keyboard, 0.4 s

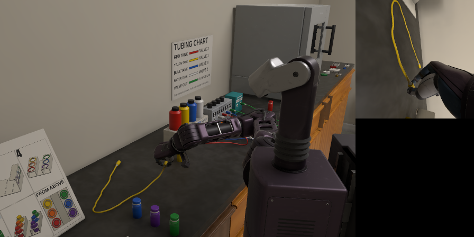R -42 581 1088, 8 83 55, -99 0 15, 2, tips 13 30 104, 13 51 106, 5 37 54, -9 35 48, -18 35 44. Base. Camera 653, 0 35 94, 100 -1 0

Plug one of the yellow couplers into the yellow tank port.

> x2 B -39 -87 -3.8
